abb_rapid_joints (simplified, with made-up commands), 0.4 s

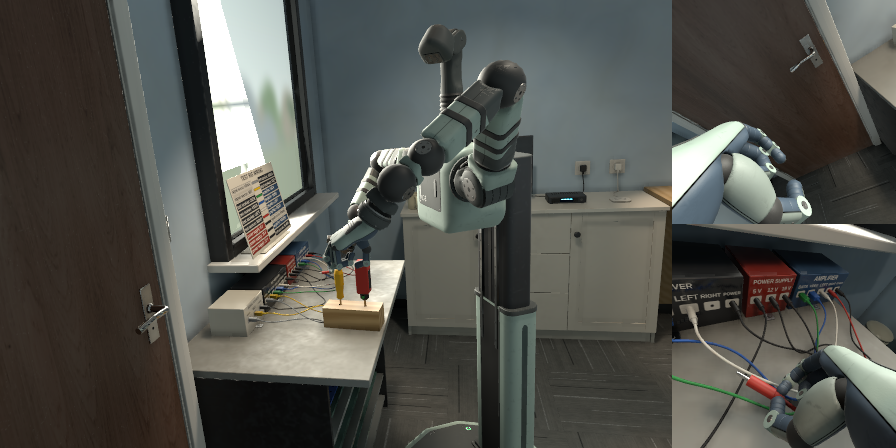R joints 102 90 26 113 17 48 10, 337 -484 81, 44 19 -88, 5 -98 -19, 0, tips 14 30 91, 16 44 92, 5 38 54, -9 36 48. L joints 169 34 -22 107 -7 -26 -39, 478 381 406, -3 -17 -99, -99 16 0, 13, tips 14 -21 91, 14 -58 92, 6 -37 62, -8 -34 56. Torso joints 833. Base. Camera 700 1270 739, -22 -94 -25, -97 25 -8
T_ROB_R: MoveAbsJ [102.0,90.1,26.0,112.9,17.3,48.2,9.7], v10, fine, tool0;
T_ROB_R: g_MoveTo 0.0;
T_ROB_R: Set_thumb [13.8,29.8,90.7];
T_ROB_R: Set_index [15.8,43.7,91.8];
T_ROB_R: Set_middle [5.4,37.7,53.6];
T_ROB_R: Set_ring [-8.6,36.2,47.5];
T_ROB_L: MoveAbsJ [168.9,34.0,-22.4,107.1,-6.9,-25.8,-38.6], v10, fine, tool0;
T_ROB_L: g_MoveTo 13.5;
T_ROB_L: Set_thumb [14.2,-21.3,90.6];
T_ROB_L: Set_index [14.1,-57.6,91.6];
T_ROB_L: Set_middle [5.5,-37.0,62.4];
T_ROB_L: Set_ring [-8.1,-33.9,55.8];
Set_torso [832.5];
Set_base [0.0,0.0,0.0];

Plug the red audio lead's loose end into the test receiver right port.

T_ROB_R: MoveAbsJ [99.1,70.6,35.3,105.6,53.9,38.8,69.8], v200, fine, tool0;
T_ROB_R: g_MoveTo 0.3;
T_ROB_R: Set_thumb [15.4,37.3,87.7];
T_ROB_R: Set_index [17.1,37.0,88.2];
T_ROB_R: Set_middle [5.4,37.6,52.8];
T_ROB_R: Set_ring [-8.6,36.3,46.8];
T_ROB_L: MoveAbsJ [169.1,33.9,-22.6,107.2,-6.9,-25.8,-38.7], v10, fine, tool0;
T_ROB_L: g_MoveTo 14.1;
T_ROB_L: Set_thumb [14.2,-21.2,90.6];
T_ROB_L: Set_index [14.0,-57.5,91.6];
T_ROB_L: Set_middle [5.5,-36.4,61.7];
T_ROB_L: Set_ring [-8.9,-33.9,56.3];
